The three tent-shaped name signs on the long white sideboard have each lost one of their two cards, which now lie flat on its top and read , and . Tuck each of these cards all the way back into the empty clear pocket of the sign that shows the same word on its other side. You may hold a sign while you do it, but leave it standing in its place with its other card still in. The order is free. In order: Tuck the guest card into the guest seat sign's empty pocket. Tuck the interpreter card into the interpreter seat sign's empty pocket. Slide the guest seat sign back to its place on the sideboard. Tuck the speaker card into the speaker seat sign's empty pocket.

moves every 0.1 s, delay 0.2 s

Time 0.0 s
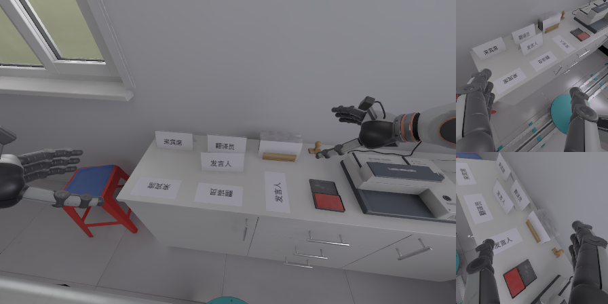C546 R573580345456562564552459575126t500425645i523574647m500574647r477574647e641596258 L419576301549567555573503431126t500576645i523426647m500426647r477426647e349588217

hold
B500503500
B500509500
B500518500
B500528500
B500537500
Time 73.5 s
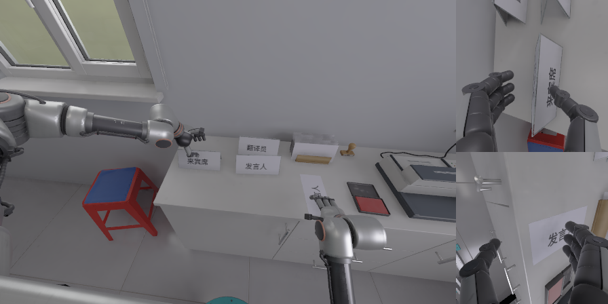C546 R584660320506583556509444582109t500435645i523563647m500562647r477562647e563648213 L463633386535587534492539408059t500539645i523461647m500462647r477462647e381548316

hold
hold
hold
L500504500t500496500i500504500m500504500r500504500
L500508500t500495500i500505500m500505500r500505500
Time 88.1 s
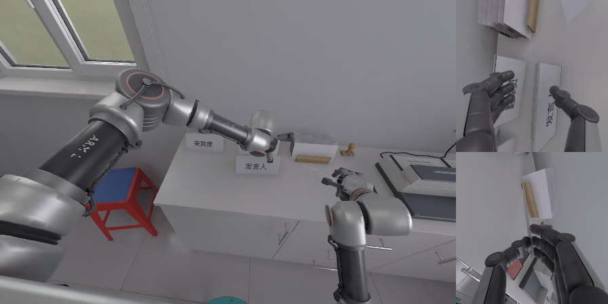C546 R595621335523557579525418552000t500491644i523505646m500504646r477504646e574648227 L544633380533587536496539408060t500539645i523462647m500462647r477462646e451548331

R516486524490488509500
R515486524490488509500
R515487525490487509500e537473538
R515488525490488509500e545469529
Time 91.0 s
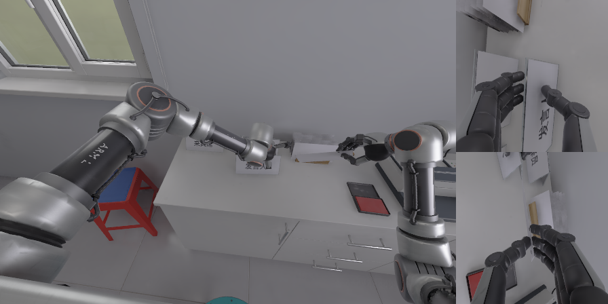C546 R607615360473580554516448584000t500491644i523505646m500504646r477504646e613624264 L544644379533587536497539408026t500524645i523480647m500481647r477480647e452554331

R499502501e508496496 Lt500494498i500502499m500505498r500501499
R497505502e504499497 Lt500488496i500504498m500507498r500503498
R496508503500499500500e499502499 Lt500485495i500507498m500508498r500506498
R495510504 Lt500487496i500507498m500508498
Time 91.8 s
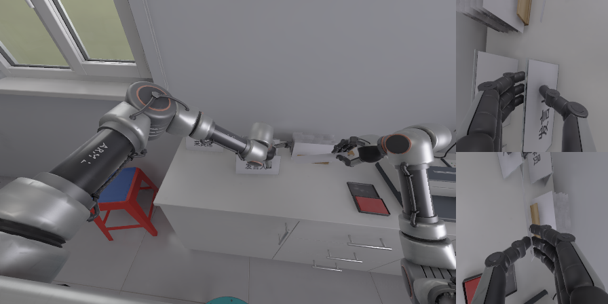C546 R605620362472580553515449585000t500491644i523505646m500504646r477504646e615624262 L544643378533587536497539408021t500521644i523482647m500482647r477482646e452554331

R493508504500499499500 L499501498501508500500
R494505503 L500501498500505500500
R495504502
R496503501
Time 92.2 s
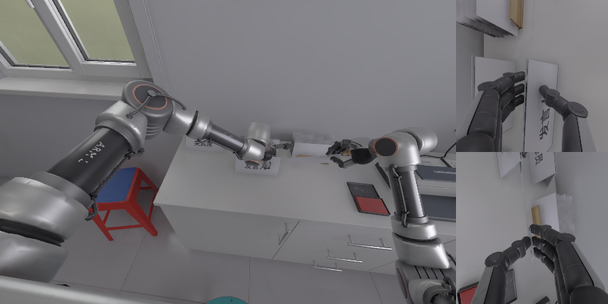C546 R602624364472580553514449585000t500491644i523505646m500504646r477504646e613625262 L543643377537587532487539409021t500521644i523482647m500482647r477482646e450554331

R497502501
R498501501
hold
hold
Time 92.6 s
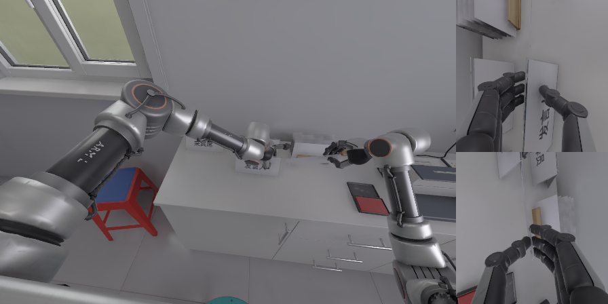C546 R600625364472580553513449585000t500491644i523505646m500504646r477504646e612625262 L543643377537587531486539409021t500521644i523482647m500482647r477482646e450554331

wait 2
R498499499501501500500
R496498498501502500500
R494498497500502500500
R494498497500502500500
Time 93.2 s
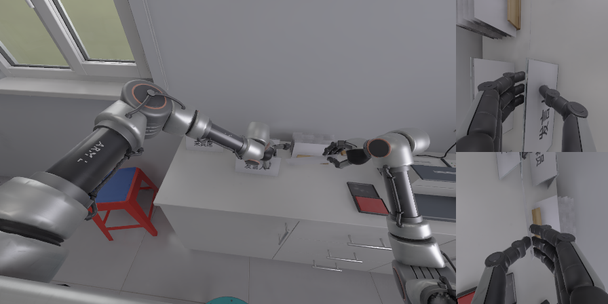C546 R599625364473580554514448584000t500491644i523505646m500504646r477504646e612626262 L543643377537587531486539409021t500521644i523482647m500482647r477482646e450554331

R494498498
R495499499500501500500
R496500500
R496500500
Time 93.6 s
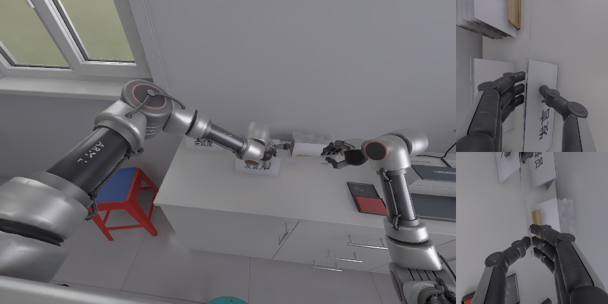C546 R597624363474580555516448584000t500491644i523505646m500504646r477504646e611627261 L543643377537587531486539409021t500521644i523482647m500482647r477482646e450554331

R496500501
R497500501
R498500502
R499500502 Li500508497
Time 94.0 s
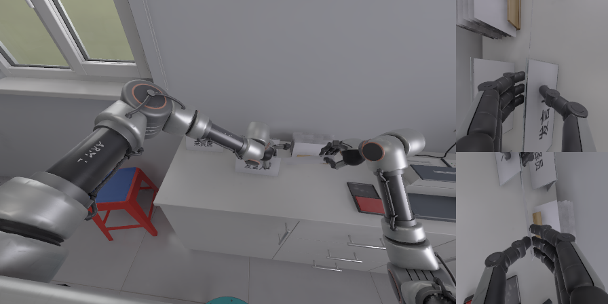C546 R595624363475580555516448584000t500491644i523505646m500504646r477504646e610627262 L543643377537587531486539409021t500521644i523482647m500482647r477482646e450554331

R501501503501500501500
R502503503501499503500t500510496i500494497m500491496r500496499
R503507503501498505500
R504509504501497507500
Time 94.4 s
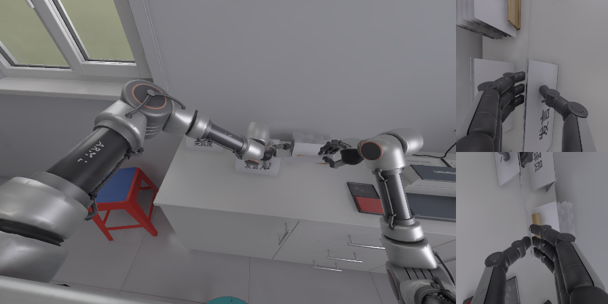C546 R595624364474579555517447583000t500491644i523505646m500504646r477504646e610627262 L543643377537587531486539409021t500521644i523482647m500482647r477482646e450554331

R504510504501496508500
R503511504501496508500
R503511504501497508500
R504511504501497508500
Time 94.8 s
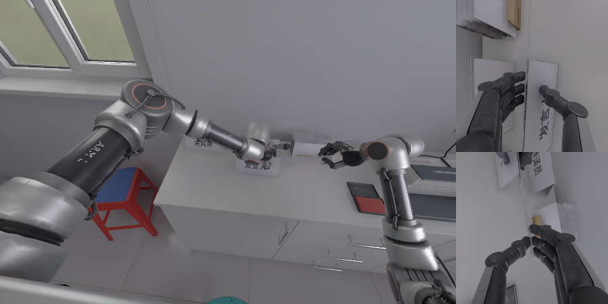C546 R596627366464576555518448583000t500491645i523504646m500504646r477504646e609628261 L543643377537587531486539409021t500521644i523482647m500482647r477482646e450553331

R504511504501497508500
R503511504501497508500
R503510503501497507500
R503509503501498506500
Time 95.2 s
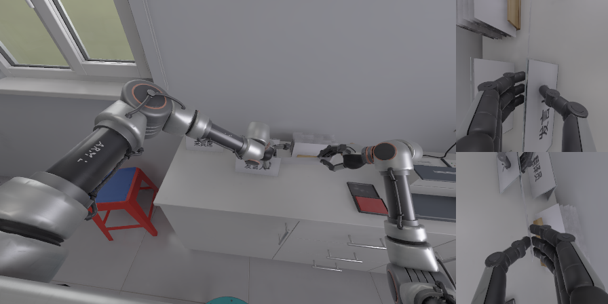C546 R597632367453570554520449584000t500490645i523504646m500504646r477504646e609629260 L543643377537587531486539409021t500521644i523482646m500482647r477482646e450553331

R502508503501498506500
R501509503501497507500i500496498r500495498
R501509503500497506500
R500509504500498506500
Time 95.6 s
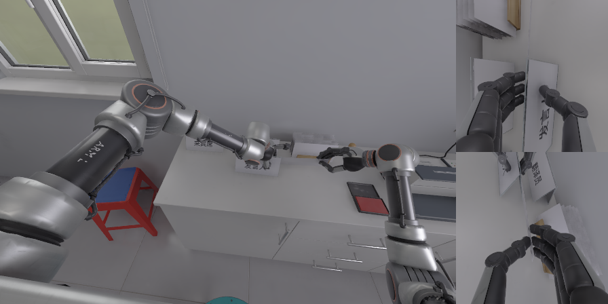C546 R598636369444564553522450584000t500490645i523504646m500504646r477504646e609629261 L543643377537587531486539409021t500521644i523482646m500482647r477482646e450553331

R497508504500498505500
R495508504500498504500
R494507504500498504500
R493506504500499504500
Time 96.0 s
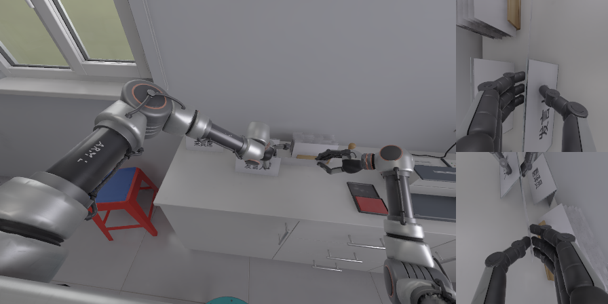C546 R597640370437559550523452585000t500490645i523504646m500504646r477504646e608628262 L543643377537587531486539409021t500521644i523482646m500482647r477482646e450553331

R493505503500499503500
R495504502500499502500
R497503501
R499501501500500501500
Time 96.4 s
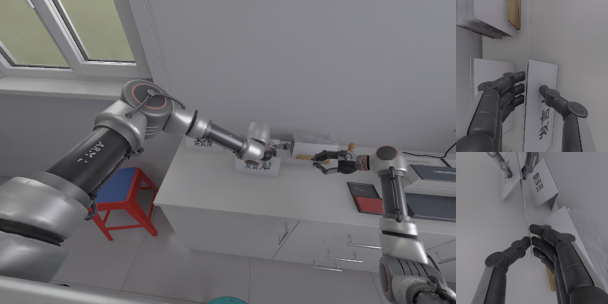C546 R594642372432555549524453585000t500490645i523504646m500504646r477504646e606629264 L543643377537587531486539409021t500521644i523482646m500482647r477482646e450553331

hold
hold
R494500501
R488500502
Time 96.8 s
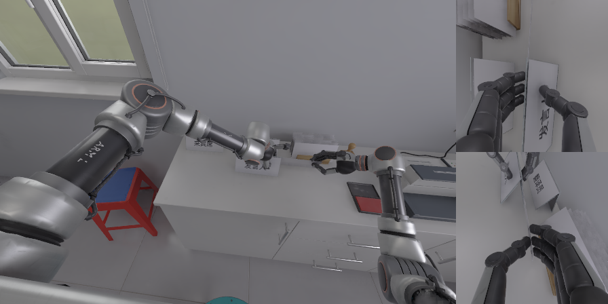C546 R594643372431554549524453585000t500490645i523504646m500504646r477504646e606629264 L543643377537587531486539409021t500521644i523482646m500482647r477482646e450553331

R483501502
R479501503
R476500504
R474500504
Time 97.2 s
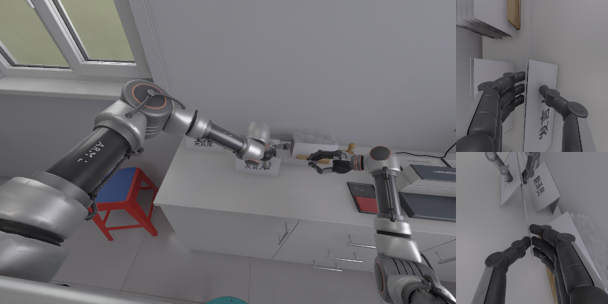C546 R589643373432554549524453585000t500491645i523504646m500504646r477504646e604630264 L543643377537587531486539409021t500521644i523482646m500482647r477482646e450553331

R474500504
R474501504
R474501504e484505503
R477500504r500494497e484505503
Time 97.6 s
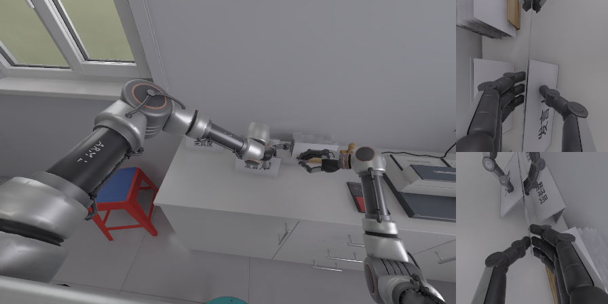C546 R579643374432554549524454585000t500491645i523504646m500504646r477504646e599632265 L543643377537587531486539409021t500521644i523482646m500482647r477482646e450553331

R477500503
R482501503
R490501502 L503501500
R494501501
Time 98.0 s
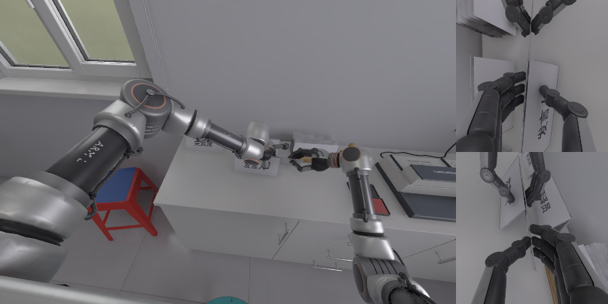C546 R569643375432554549524453585000t500491645i523504646m500504646r477504646e593634266 L543643377537587531486539409021t500521644i523483646m500483647r477482646e450553331

hold
hold
Rt500508497i500497499m500493497r500496498
Rt500503499i500499500m500498499r500498500
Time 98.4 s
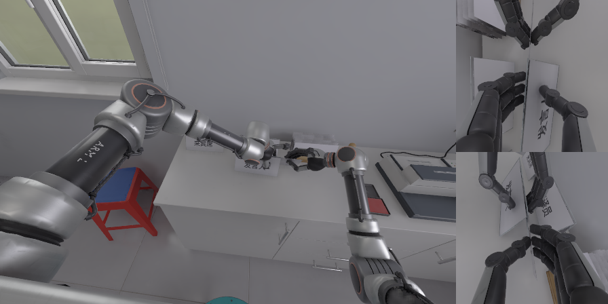C546 R567643376431554549524453585000t500491645i523504646m500504646r477504646e592634266 L543643377537587531486539409021t500521644i523483646m500483647r477482646e450553331

Rt500499500i500501500m500501500r500501500
Rt500499500i500501500m500501500r500501500
Rt500498500i500502500m500502500r500502500
Rt500498500i500503500m500502500r500502500
Rt500494500i500506500m500507500r500507500
Ri500507500m500508500r500508500
